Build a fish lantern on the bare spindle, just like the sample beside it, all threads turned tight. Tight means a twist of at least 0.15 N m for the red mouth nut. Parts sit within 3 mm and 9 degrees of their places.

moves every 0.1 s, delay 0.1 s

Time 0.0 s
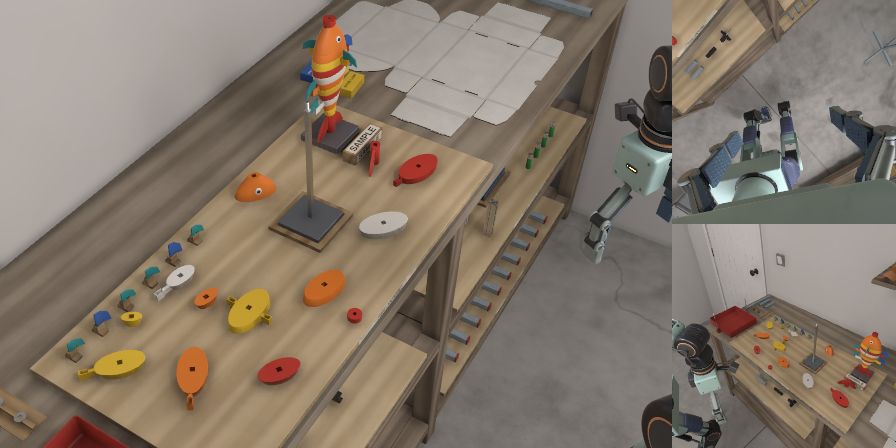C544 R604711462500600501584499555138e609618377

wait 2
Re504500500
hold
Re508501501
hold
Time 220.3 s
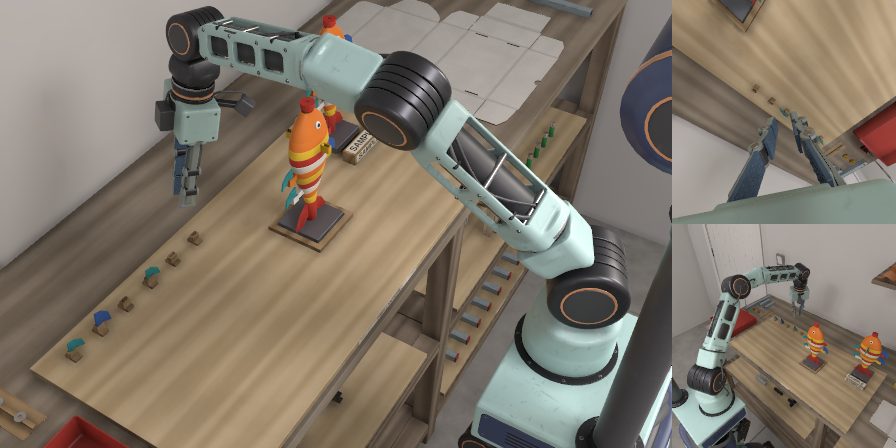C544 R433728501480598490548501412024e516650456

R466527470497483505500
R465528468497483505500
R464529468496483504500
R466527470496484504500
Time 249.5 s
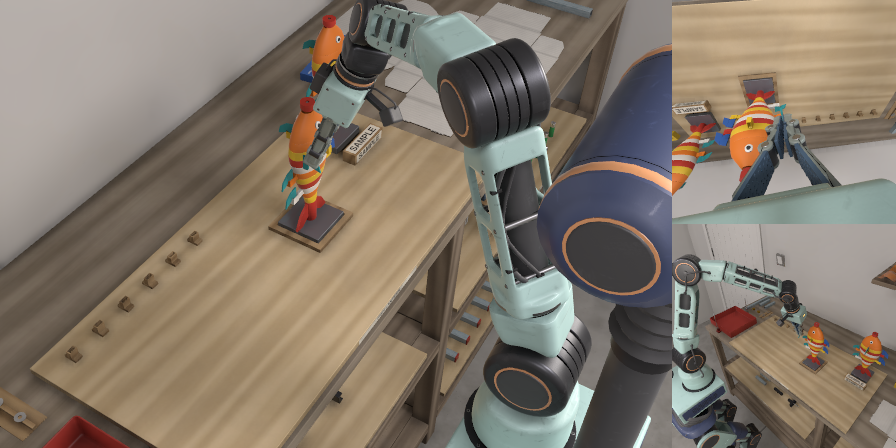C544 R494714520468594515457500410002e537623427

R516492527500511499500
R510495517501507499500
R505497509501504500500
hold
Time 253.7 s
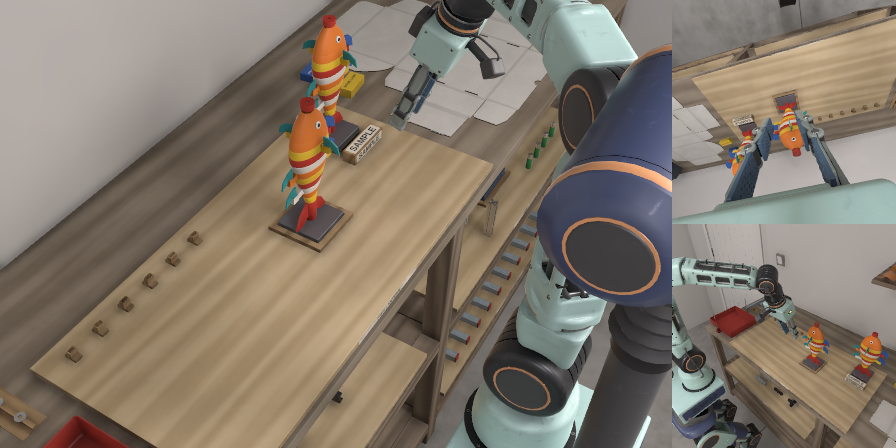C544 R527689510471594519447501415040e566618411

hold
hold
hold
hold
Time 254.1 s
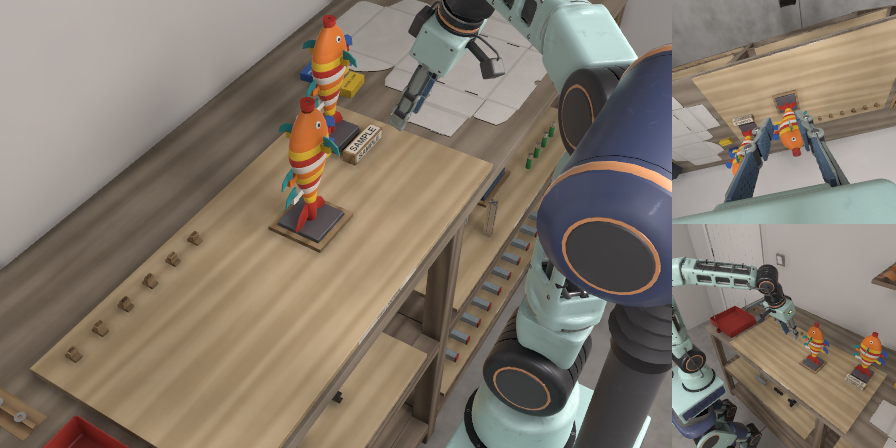C544 R527689510471594519447501415040e566618411

done
